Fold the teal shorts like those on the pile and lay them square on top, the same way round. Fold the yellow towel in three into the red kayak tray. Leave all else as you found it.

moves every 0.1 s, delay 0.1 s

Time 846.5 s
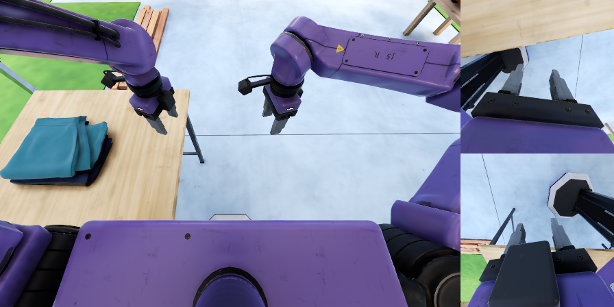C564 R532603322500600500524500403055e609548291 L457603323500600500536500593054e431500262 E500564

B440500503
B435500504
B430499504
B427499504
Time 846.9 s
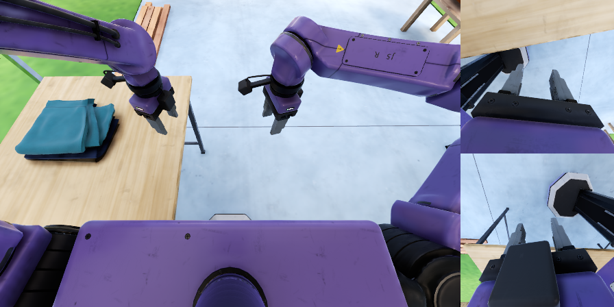C564 R532603322500600500524500403055e609548292 L457603323500600500536500593054e431500263 E500564

R499499499 B424499503
B423499501
B422499501
B423499500
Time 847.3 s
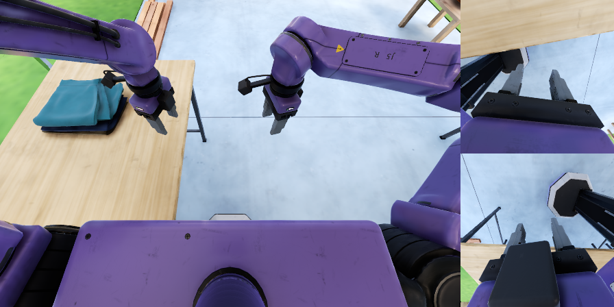C564 R532603322500600500524500403055e609548289 L457603324500600500536500593054e431500260 E500564

B425499499
B427500499
B430500499
B434500499
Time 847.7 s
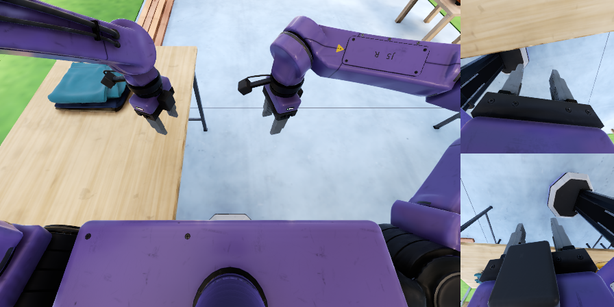C564 R532603322500600500524500403055e609548293 L457603324500600500536500593054e432500263 E500564

B440499500
B445500500
B452500499
B458500498
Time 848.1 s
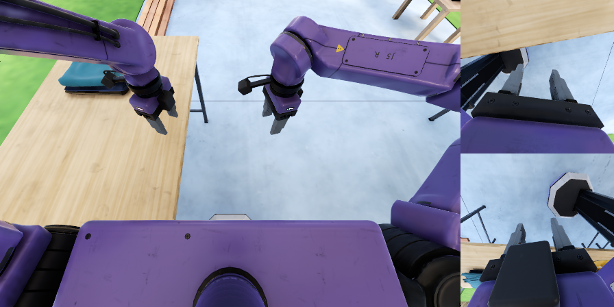C564 R532603322500600500524500403055e609548292 L457603324500600500536500593054e432500262 E500564

B466500500
B474500500
B483500500
B491500500
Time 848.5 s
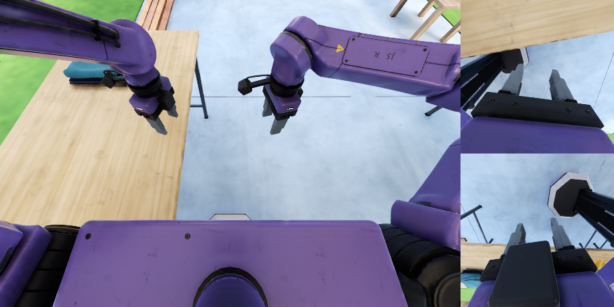C564 R532603322500600500524500403055e609548291 L457603324500600501536500593054e431500261 E500564

B496500501
B499500506
B499500513
B498500522
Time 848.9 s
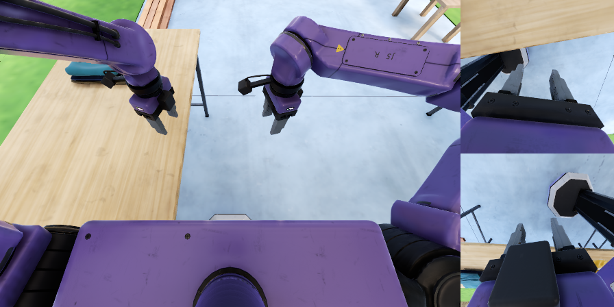C564 R532603322500600500524500403055e608548289 L457603323500600500536500593054e431500259 E500564

L498500499 B496500529
B495499537
B494499543
R499500500 B493499550
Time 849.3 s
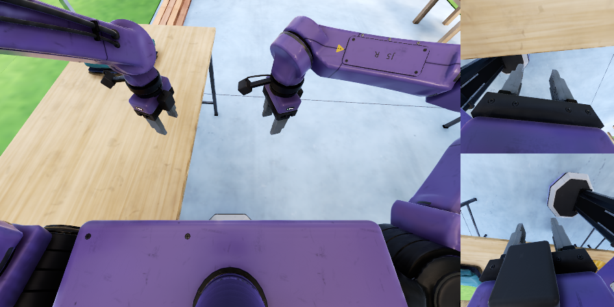C564 R532603322500600500524500403055e610548287 L457603323500600500536500593054e432500261 E500564

L499499499500499500500 B492499555
L499499499 B492499561
B491499566
B491499571
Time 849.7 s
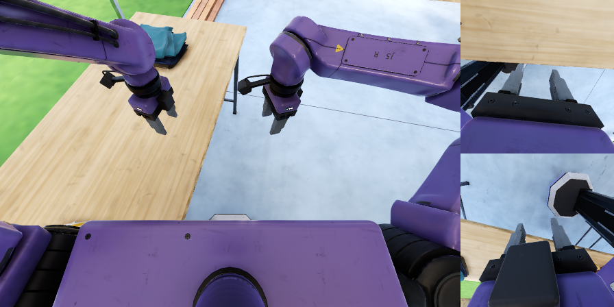C564 R532603322500600500524500403055e610548287 L457603323500600500536500593054e432500261 E500564

R499500500 B490499576
B489499580
B488499583
B489499586
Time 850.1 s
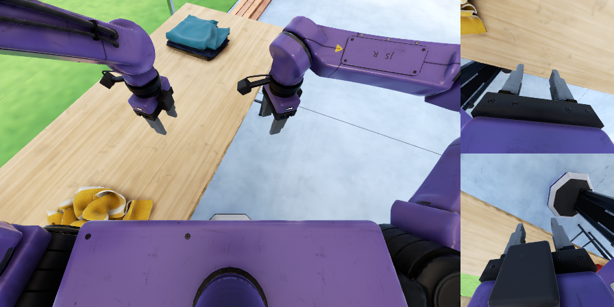C564 R531603322500600500524500403055e610548286 L457603323500600500536500593054e432500261 E500564

B489499588
L500500500 B488499590
B487499590
B488498591
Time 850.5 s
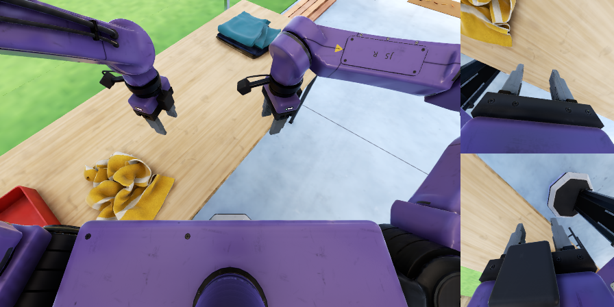C564 R531603322500600500524500403055e611548286 L457603323500600500536500593054e433500262 E500564

B488498591
B488498590
B488498588
B489498586
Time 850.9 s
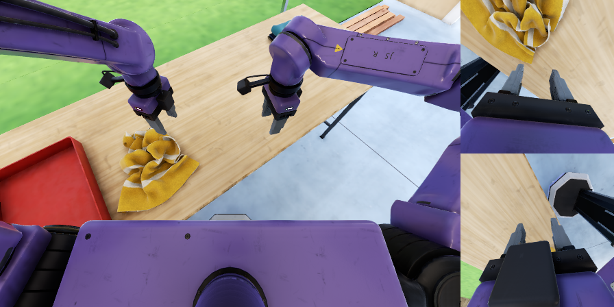C564 R532603322500600500524500403055e611548286 L457603323500600500536500593054e433500262 E500564

B489498583
B489498580
B490499576
B491499572
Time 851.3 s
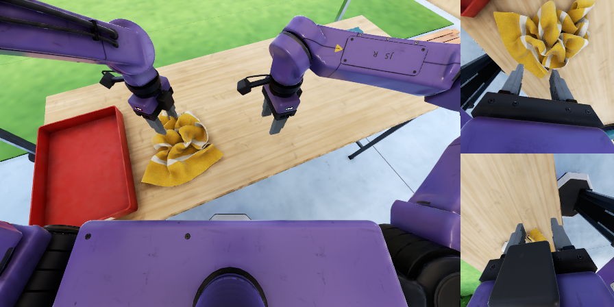C564 R531603322500600500524500403055e610548287 L457603323500600500536500593054e432500262 E500564

B491499568
R501500500 B492499564
B493499557
B494499551
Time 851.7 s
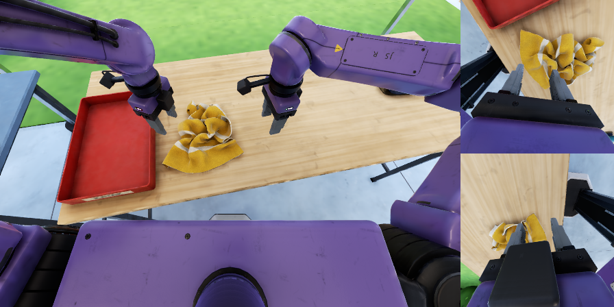C564 R532603322500600500524500403055e609548289 L457603323500600500536500593054e431500259 E500564

L501500500 B494499545
R501500500 B495499538
L501500500 B496499531
B497499524
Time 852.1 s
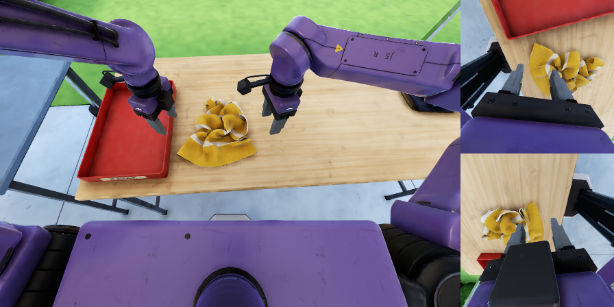C564 R532603322500600500524500403055e609548288 L457603323500600500536500593054e432500260 E500564

R501500500 B498499517
L502500501 B499499510
hold
R501500500
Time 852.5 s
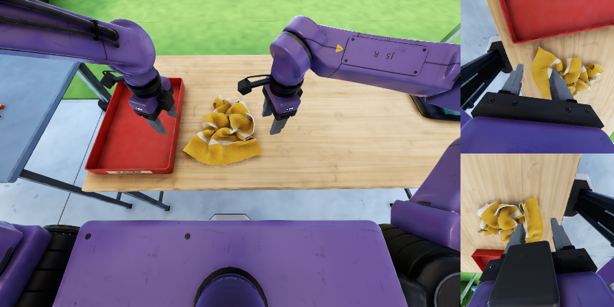C564 R532603322500600500524500403055e609548289 L457603323500600500536500593054e432500259 E500564

L500500500
hold
hold
R499504501500499500500 L500500500 B500500500
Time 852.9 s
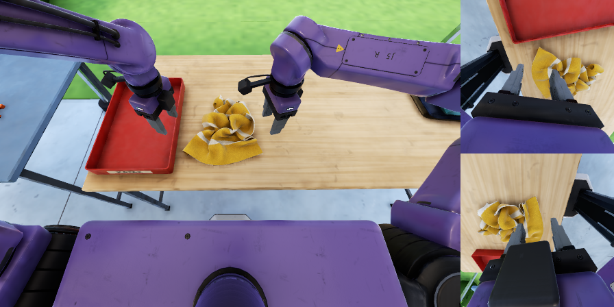C564 R532603322500600500524500403055e609548289 L457603323500600500536500593054e432500259 E500564

R499510502500497500496
R498520503500496500500
R498528504500495500497
R497537506500495500500
